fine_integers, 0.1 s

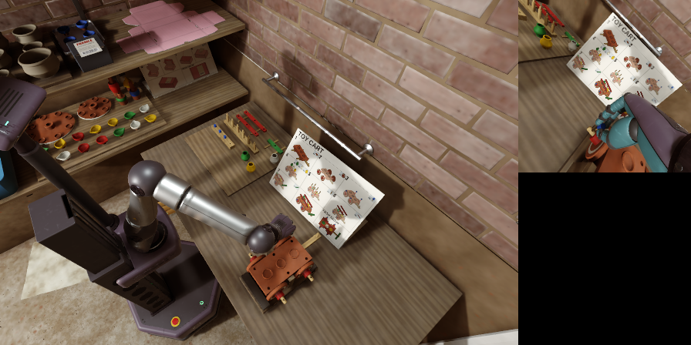R 453 -322 946, 5 2 -100, 95 30 5, 3, tips 15 36 124, 25 53 126, 6 56 125, -10 43 56, -22 42 51. Base. Camera 169 -610 1865, 34 48 -81, 81 -58 -1
45289,-32173,94553,18475,25075,634,341,1460,3629,12440,2489,5308,12585,562,5632,12499,-1033,4269,5594,-2163,4161,5100,0,0,0

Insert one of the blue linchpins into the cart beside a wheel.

45304,-32092,93384,18479,25097,681,0,1723,4770,12072,2272,4682,12402,584,5119,12278,-1049,4235,5605,-2113,4104,5123,1,5,0
